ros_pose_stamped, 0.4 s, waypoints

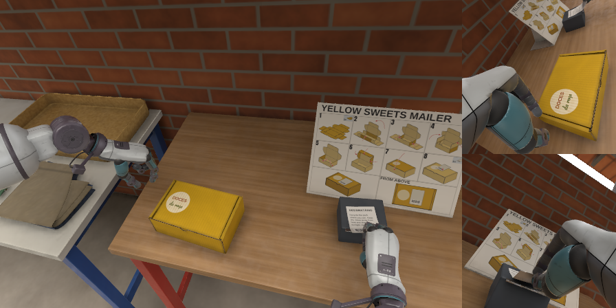R 736 -311 111, 76 9 -65, 65 -5 76, 0, tips 22 51 152, 26 66 154, 9 56 78. L 721 329 171, 0 0 -100, -67 74 0, 12, tips 21 -35 153, 23 -81 155, 9 -54 93. Base. Camera 264 -197 835, 65 31 -69, 32 -94 -12
right_pose: {position: {x: 0.7360, y: -0.3107, z: 0.1115}, orientation: {x: 0.643, y: 0.640, z: 0.333, w: 0.257}}
right_gripper: {position: 0.0000}
right_thumb: {thumb_x: 0.0219, thumb_y: 0.0510, thumb_z: 0.1517}
right_index: {index_x: 0.0257, index_y: 0.0659, index_z: 0.1540}
right_middle: {middle_x: 0.0087, middle_y: 0.0558, middle_z: 0.0783}
left_pose: {position: {x: 0.7211, y: 0.3286, z: 0.1713}, orientation: {x: -0.357, y: 0.934, z: 0.001, w: 0.001}}
left_gripper: {position: 0.0124}
left_thumb: {thumb_x: 0.0215, thumb_y: -0.0350, thumb_z: 0.1529}
left_index: {index_x: 0.0232, index_y: -0.0814, index_z: 0.1545}
left_middle: {middle_x: 0.0086, middle_y: -0.0541, middle_z: 0.0931}
base: {forward: 0.0000, left: 0.0000, turn_left: 0.000}

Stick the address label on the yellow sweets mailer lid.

right_pose: {position: {x: 0.7393, y: -0.3102, z: 0.1674}, orientation: {x: 0.643, y: 0.640, z: 0.333, w: 0.258}}
right_thumb: {thumb_x: 0.0229, thumb_y: 0.0610, thumb_z: 0.1487}
right_index: {index_x: 0.0267, index_y: 0.0539, index_z: 0.1500}
right_middle: {middle_x: 0.0088, middle_y: 0.0559, middle_z: 0.0780}
left_pose: {position: {x: 0.7212, y: 0.3285, z: 0.1720}, orientation: {x: -0.357, y: 0.934, z: 0.001, w: 0.001}}
left_gripper: {position: 0.0125}
left_thumb: {thumb_x: 0.0213, thumb_y: -0.0350, thumb_z: 0.1528}
left_index: {index_x: 0.0232, index_y: -0.0819, index_z: 0.1545}
left_middle: {middle_x: 0.0085, middle_y: -0.0541, middle_z: 0.0936}
